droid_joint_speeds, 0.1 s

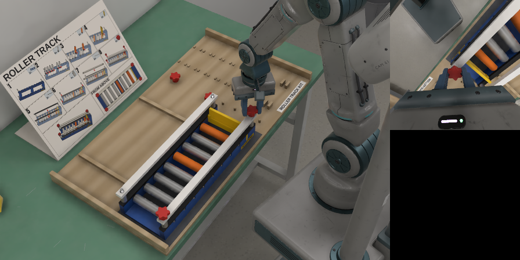R joints -1 13 -5 136 2 31 -153, 393 -18 946, 0 0 -100, 54 84 0, 31. Torso joints 538. Base. Camera -303 790 2088, 50 -42 -76, -68 -73 -4

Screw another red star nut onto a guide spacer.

[-0.33, 0.01, -0.35, 0.00, 0.15, 0.00, 1.89, 0.99, 0.000, 0.000, 0.000, 0.00]
